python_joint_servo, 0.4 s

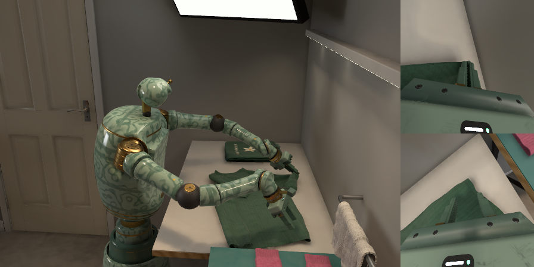R joints 83 32 -68 68 74 -78 -106, 735 -256 899, 57 1 -82, -24 -96 -17, 46. L joints 95 26 -105 56 59 -48 -44, 791 270 874, 76 14 -64, 62 -48 62, 4. Torso joints 256. Base. Camera 575 -1563 1708, -14 93 -33, 99 14 -1
right.servo_j([1.442, 0.566, -1.180, 1.191, 1.291, -1.353, -1.854])
right.gripper.move(0.046)
left.servo_j([1.655, 0.452, -1.828, 0.972, 1.024, -0.834, -0.770])
left.gripper.move(0.004)
torso.move(0.256)
base.move(0.000, 0.000, 0.000)

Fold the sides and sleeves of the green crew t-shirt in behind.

right.servo_j([1.438, 0.480, -1.178, 0.987, 1.284, -1.163, -2.317])
left.servo_j([1.655, 0.452, -1.828, 0.971, 1.023, -0.833, -0.770])
left.gripper.move(0.000)
